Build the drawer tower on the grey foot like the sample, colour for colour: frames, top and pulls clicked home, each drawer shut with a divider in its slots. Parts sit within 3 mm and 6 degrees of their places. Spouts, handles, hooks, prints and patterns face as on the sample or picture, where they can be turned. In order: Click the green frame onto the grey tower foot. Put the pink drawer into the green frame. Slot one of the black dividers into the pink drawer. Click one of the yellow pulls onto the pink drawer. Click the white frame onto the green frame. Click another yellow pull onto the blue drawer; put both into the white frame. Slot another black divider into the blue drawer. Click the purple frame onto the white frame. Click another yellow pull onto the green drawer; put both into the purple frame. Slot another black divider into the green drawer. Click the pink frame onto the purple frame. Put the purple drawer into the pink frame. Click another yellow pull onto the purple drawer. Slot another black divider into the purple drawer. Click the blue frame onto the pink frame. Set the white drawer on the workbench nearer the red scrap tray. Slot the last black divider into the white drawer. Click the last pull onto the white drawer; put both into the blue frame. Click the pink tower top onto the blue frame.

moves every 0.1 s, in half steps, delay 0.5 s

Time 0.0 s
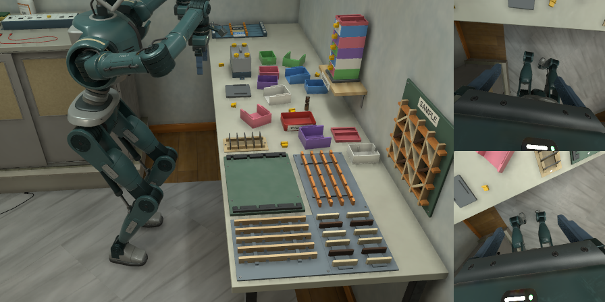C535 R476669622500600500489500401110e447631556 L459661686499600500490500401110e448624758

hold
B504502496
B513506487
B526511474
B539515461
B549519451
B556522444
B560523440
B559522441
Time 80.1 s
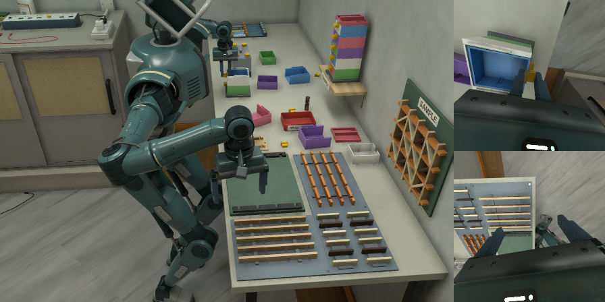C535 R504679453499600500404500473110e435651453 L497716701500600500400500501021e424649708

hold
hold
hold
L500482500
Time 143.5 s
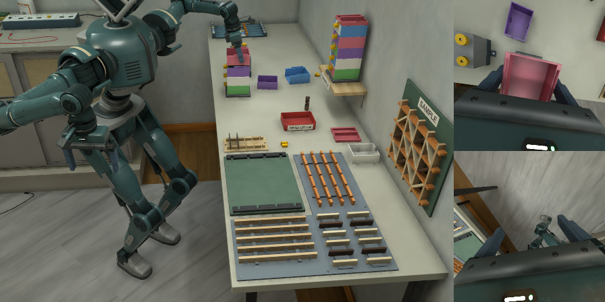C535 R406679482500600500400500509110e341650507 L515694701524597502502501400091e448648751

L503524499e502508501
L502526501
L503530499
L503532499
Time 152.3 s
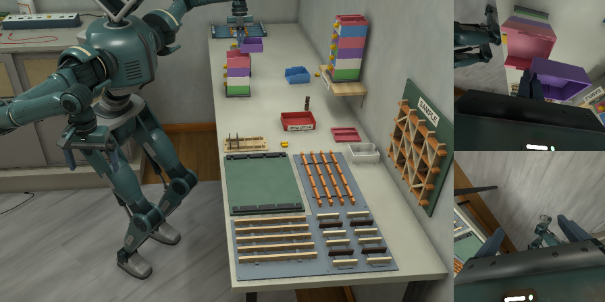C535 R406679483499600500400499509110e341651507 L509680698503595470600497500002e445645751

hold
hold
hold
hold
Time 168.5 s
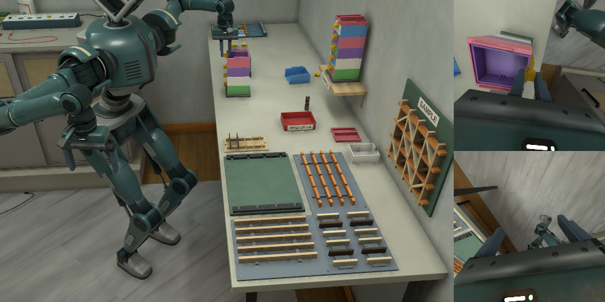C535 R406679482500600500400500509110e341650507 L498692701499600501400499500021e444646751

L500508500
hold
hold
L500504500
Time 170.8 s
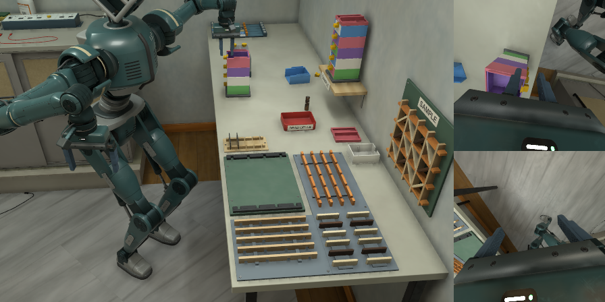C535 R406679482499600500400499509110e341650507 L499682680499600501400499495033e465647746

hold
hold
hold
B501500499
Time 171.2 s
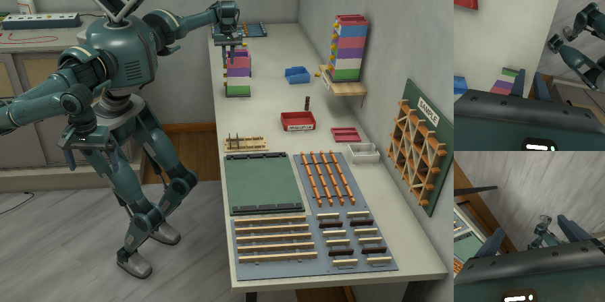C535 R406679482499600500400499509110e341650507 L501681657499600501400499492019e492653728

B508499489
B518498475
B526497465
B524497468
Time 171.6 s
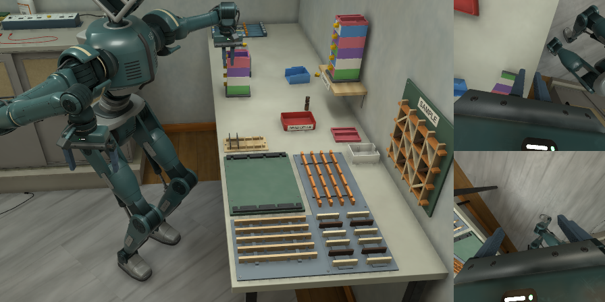C535 R406679483500600500400500509110e341650507 L501681654500600500400500491019e496654723

B513498483
L498498504500500500500
hold
L499500502
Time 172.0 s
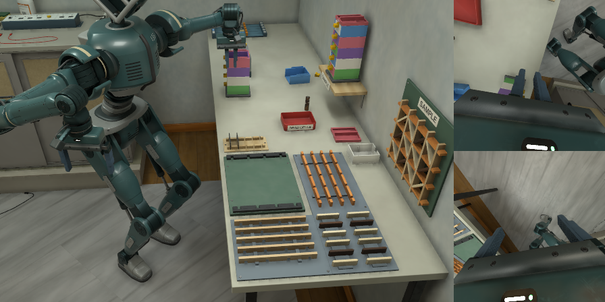C535 R403679480500600500401500514110e340650507 L505681647500600500400500496019e502654718

hold
hold
hold
L499510484
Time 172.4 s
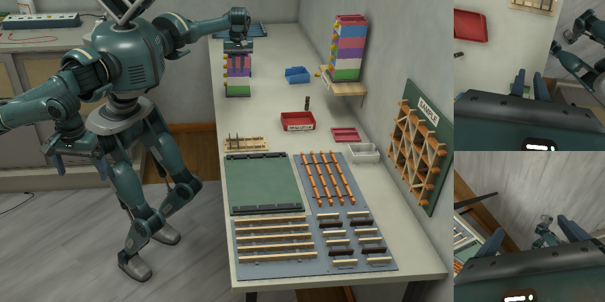C535 R400679476500600500402500518110e338650506 L510681639500600500400500500019e512654708

L500520466500498500500
L498538436
L497554410500496500500e542516425
L497564394500494500500e542518407
L499566391500494500500
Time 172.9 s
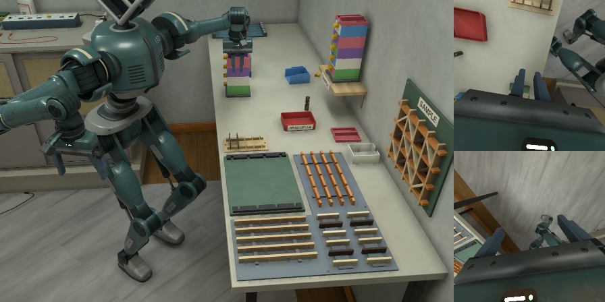C535 R400679476500600500402500518110e338650506 L510681639500600500400500500019e512654707

L496572392497496501500
L497576394498496499500
L498582406498496499500
L499586420498496499500
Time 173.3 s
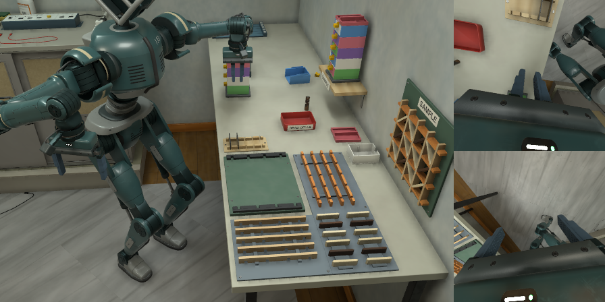C535 R400679476500600500402500518110e338650506 L509688627499600500400499499019e518657697

L499572450
L501550476
L501528494
L501514498
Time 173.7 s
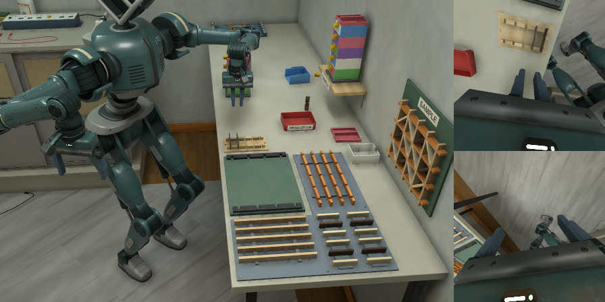C535 R400679476500600500402500518110e338650506 L509705602499600501400499495019e523666671

hold
hold
hold
L500508500
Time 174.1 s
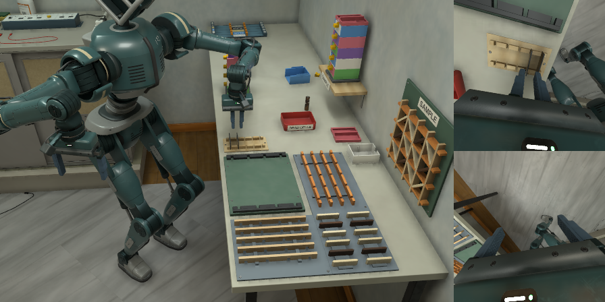C535 R400679476500600500402500518110e338650506 L509719593500600500400500493019e523672666

L500516500502498501500
L502526501
L503532499
L500538500
L500536500
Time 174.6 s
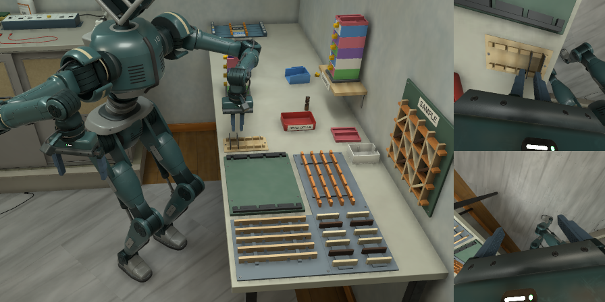C535 R400679476500600500402500518110e338650506 L509720593500600500400500493019e522672666

L500530500
L500522500e499502497
L500512500
L501506498
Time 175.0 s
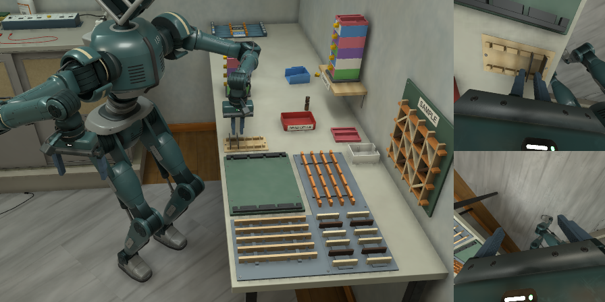C535 R400679476500600500402500518110e338650506 L509725593499600501400499493019e522674666

hold
hold
L500500500501500498481
hold
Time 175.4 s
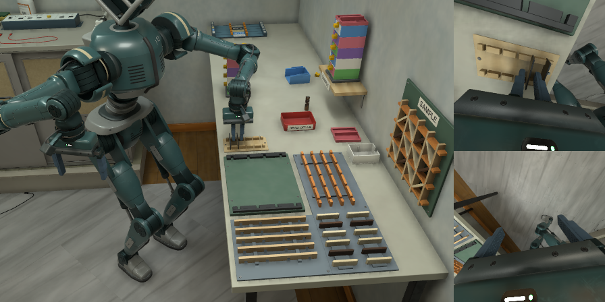C535 R400679476500600500402499518110e338650506 L509731593499600501400499493019e521676666

L500500500500500500500
hold
hold
hold
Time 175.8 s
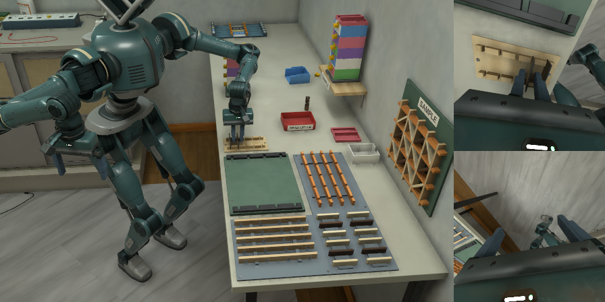C535 R400679476500600500402500518110e338650506 L509732593499600501400499493019e521676666

L499482502
L501462503
L501428507
L501404514
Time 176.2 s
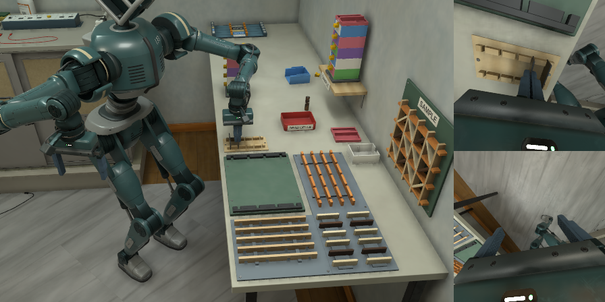C535 R400679476500600500402500518110e338650506 L509732593500600501400500493001e521676666

L500390530502500501500
L502390548
L502400569503502499500e505434559
L503412585e497430578
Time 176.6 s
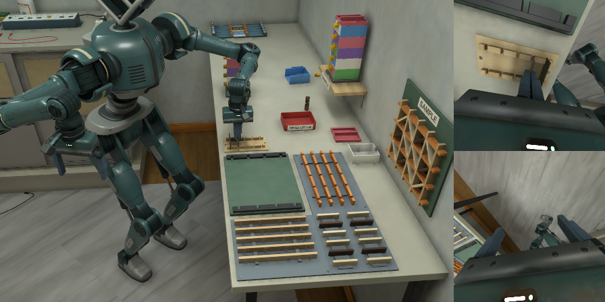C535 R400679476500600500402500518110e338650506 L509728593500600501400500493001e522675666

L502426598504502502500
L502440607
L503454615504502502500
L503464619504502500500
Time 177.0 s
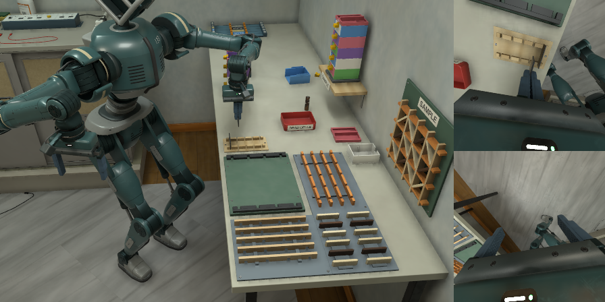C535 R400679476500600500402500518110e338650506 L509704601500600501400500493001e524662674

L504472622
L503480624504500500500
L504486626504502502500
L504488626504502500500
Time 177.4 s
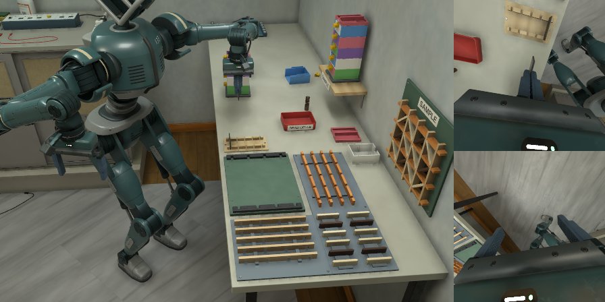C535 R400679476500600500402500518110e338650506 L510689622499600502400500494001e519654694

L504490626
L503490624504502500500
L505492624e373476562
L505496624e364458548
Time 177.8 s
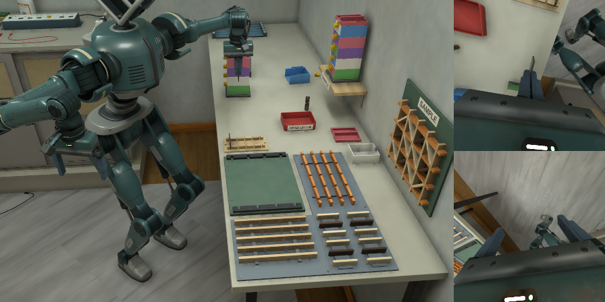C535 R400679476500600500402500518110e338650506 L510684644500600504400500495001e508652712

L504498622503502499500e366442531
L502498612e390446512
L504504583504502500500
L503510554
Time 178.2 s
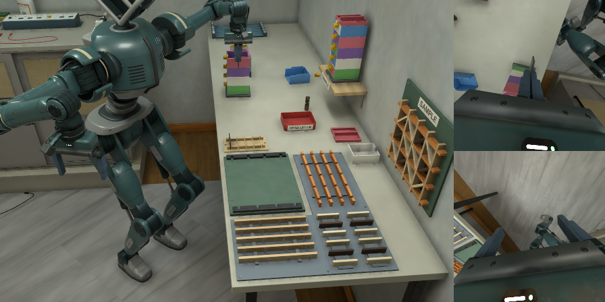C535 R400679476500600500402500518110e338650506 L511681673499600506400499496001e477647736

L502514526
L501514507
hold
hold
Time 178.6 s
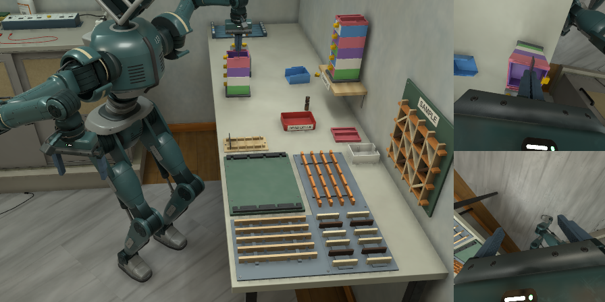C535 R400679476500600500402500518110e338650506 L512681697499600507400499497001e454638740

L500500500
hold
hold
hold
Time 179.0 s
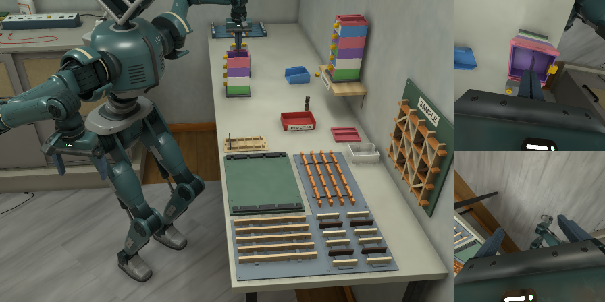C535 R400679476500600500402500518110e338650506 L512683702499600509400499498001e452637740

hold
L498500499
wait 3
L501502498
L505504496
L507508495503500499500
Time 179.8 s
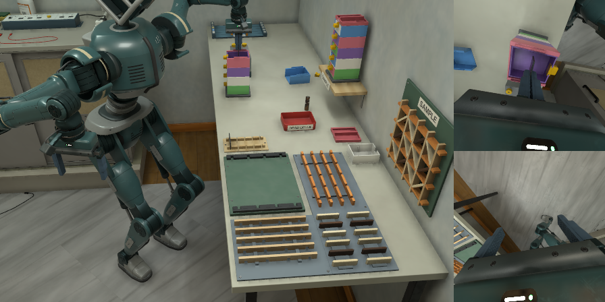C535 R400679476500600500402500518110e338650506 L512683702499600509400499498001e452637740

L505510498
L501510498
L500506496
L499504493496500500500
L500506496491500500500
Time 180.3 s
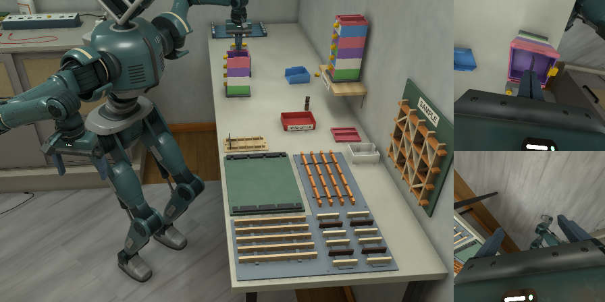C535 R400679476500600500402500518110e338650506 L512684701499600509400499498001e453638740

L501510498487500500500
L500510500487500500500
L500512500491502500500
L499512497
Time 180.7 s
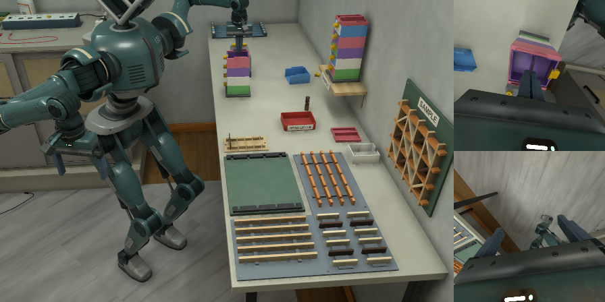C535 R400679476500600500402500518110e338650506 L513686700499600509400499497001e454637740

L499512497
L500500500
hold
hold
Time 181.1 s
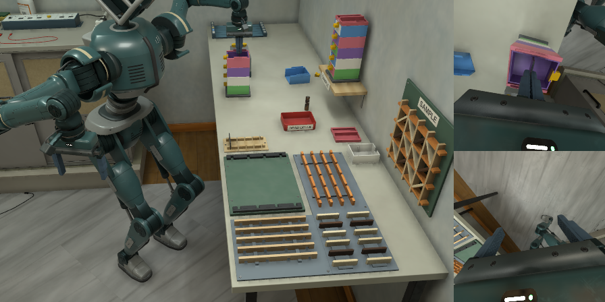C535 R400679476500600500402500518110e338650506 L513687701499600502400499497001e451638740

hold
hold
hold
L499496497
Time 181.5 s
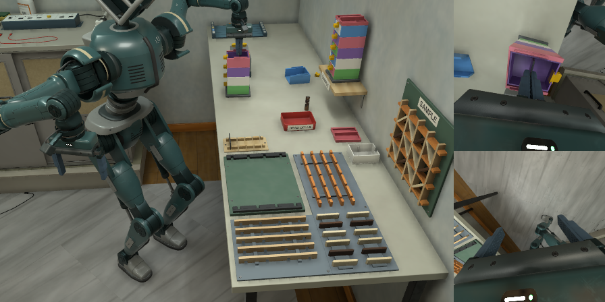C535 R400679476500600500402500518110e338650506 L513689701499600501400499498001e450639741

L499486497
L501476498
L500476500506498501500
L500482500515498501500
hold
L500498500506500501500
hold
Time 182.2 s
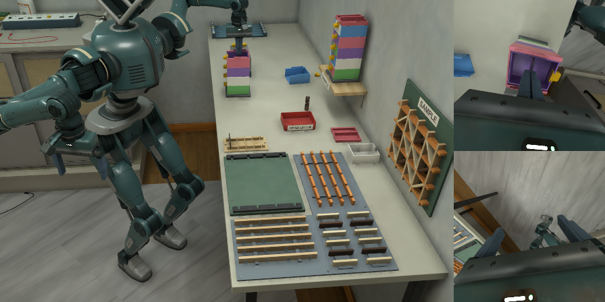C535 R400679476500600500402500518110e338650506 L513687701499600502400499498001e451638740

hold
hold
L499502502
L500504504499502502500
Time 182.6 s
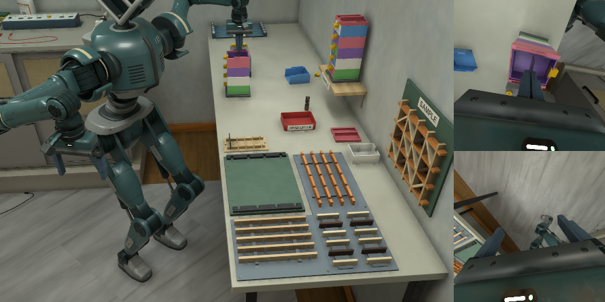C535 R400679476500600500402499518110e338650506 L513684701499600508400499497001e453637740

L500506504
L501508503
L501508498
L501506494
L499506493496500500500
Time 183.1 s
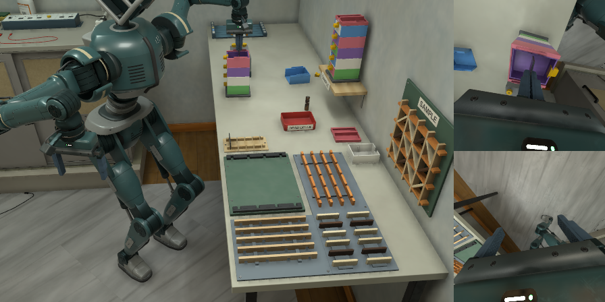C535 R400679476500600500402500518110e338650506 L513684701498600509400498498001e453637740

L499508497489500499500
L499510502487500500500
L500510500489500499500
L500512500494500499500
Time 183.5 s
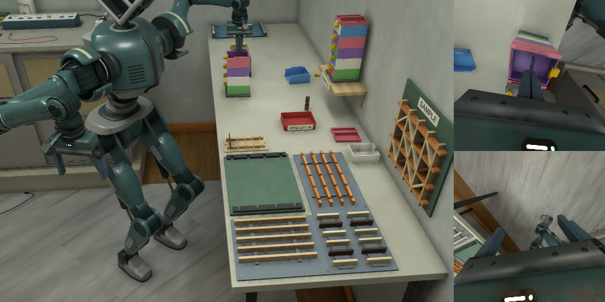C535 R400679476500600500402500518110e338650506 L513685701498600509400498498001e454637740

L500512500
L500510500
L500506500
hold
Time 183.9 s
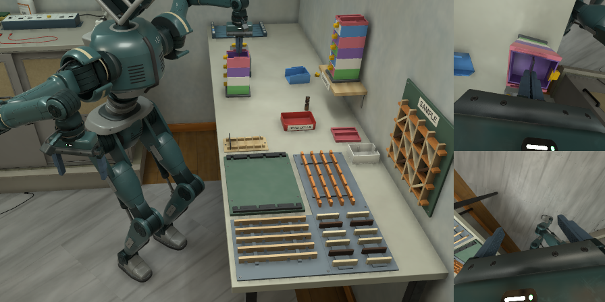C535 R400679476500600500402500518110e338650506 L513687701498600501400498498001e451638740

hold
hold
L500506500
L500514500
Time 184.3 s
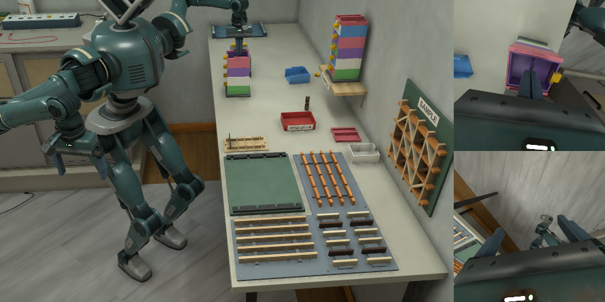C535 R400679476500600500402500518110e338650506 L513689701499600500400499498001e450638740

L500520500
L500520500
L500516500
L500510500
L500506500
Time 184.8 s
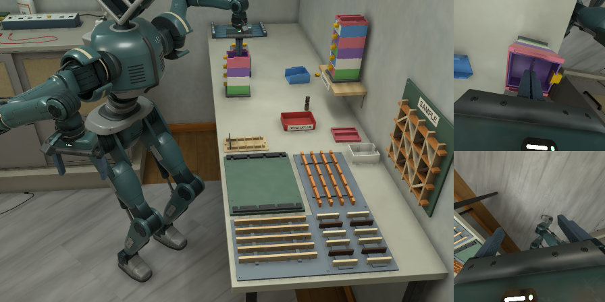C535 R400679476500600500402500518110e338650506 L513690701499600500400499498001e450638740

hold
hold
L500502500499500502512
hold
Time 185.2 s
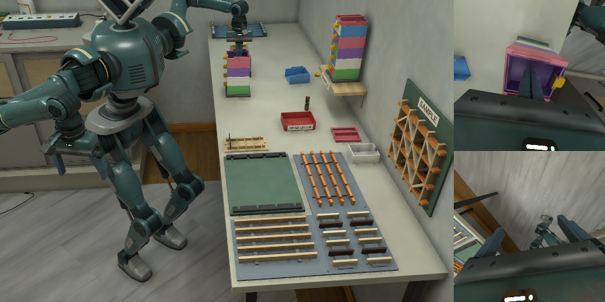C535 R400679476500600500402500518110e338650506 L513694701499600500400499498001e450638740

hold
hold
L500498500
hold
hold
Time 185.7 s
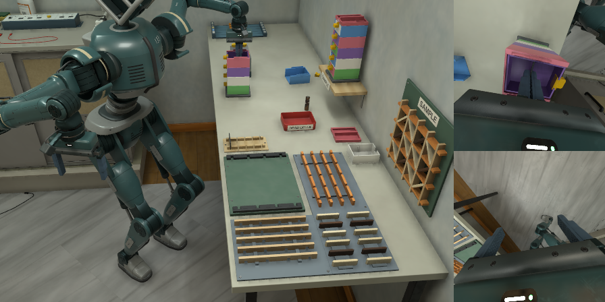C535 R400679476500600500402500518110e338650506 L513694701498600500400498498002e450638740

hold
hold
L500482500
L500460500e499506502
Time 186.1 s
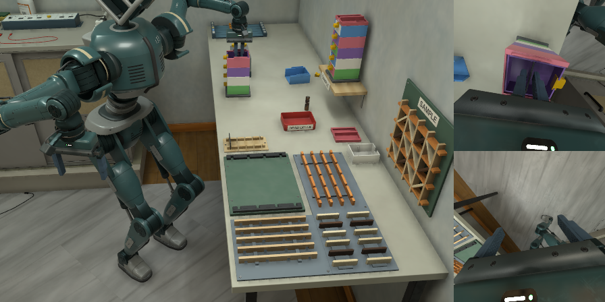C535 R400679476500600500402500518110e338650506 L512695701498600500400498498013e450638740

L500432500
L509420505498496499500
L554448522494466499500
L605492542489432499540
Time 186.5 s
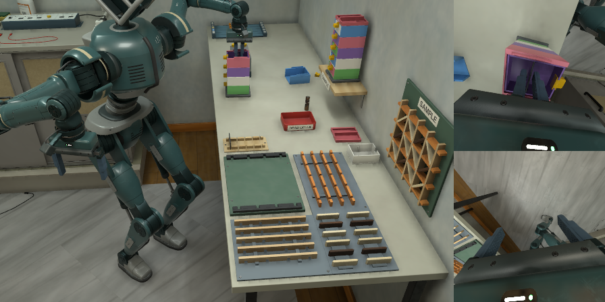C535 R400679476500600500402500518110e338650506 L512694701498600500400498498013e450638740

L633526552488414498540
L638544555489412494540
L634554555491414491540
L631560556492416489540
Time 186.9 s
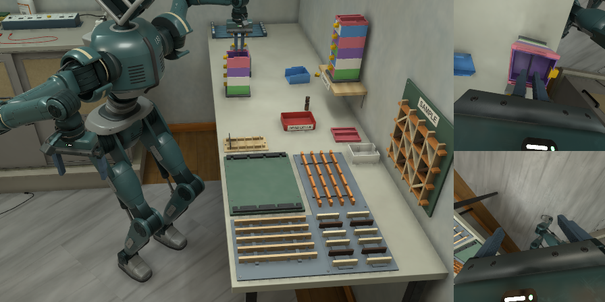C535 R400679476500600500402500518110e338650506 L513682701499600500400499497013e451638740

L631564556492416489540
L629566555495418488540
L623570554498422487540
L615574552499426488540
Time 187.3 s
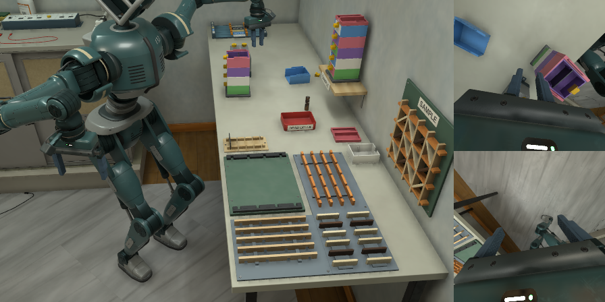C535 R400679476500600500402500518110e338650506 L540685712504600491420498440037e469639738

L604580548501432489500
L590580540503442490500
L560568527504462493500
L531552514503480495500
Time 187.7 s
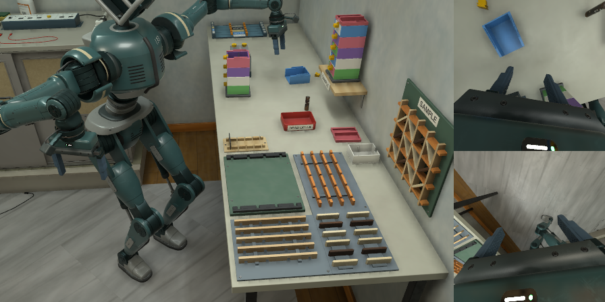C535 R400679476500600500402500518110e338650506 L564697722515599492460498408068e481643733

L511530508502492496500
L504514505
hold
hold
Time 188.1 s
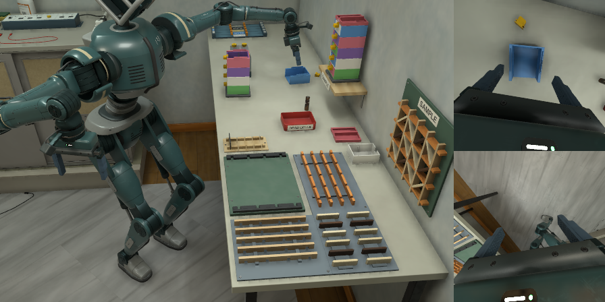C535 R400679476500600500402500518110e338650506 L585712731524597501506499400104e498653723

hold
hold
L498508499
L498518499502500501500
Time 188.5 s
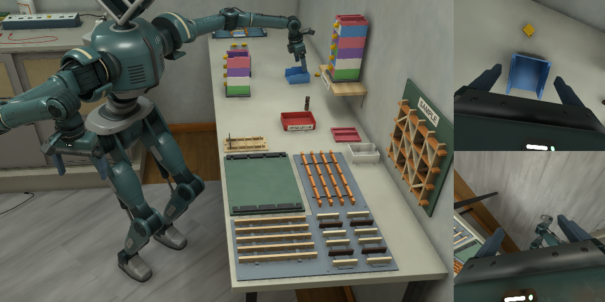C535 R400679476500600500402500518110e338650506 L589720733525597504515500401108e502657719

L499528497
L499536497
L498540499
L498538499499500502500
L499530497
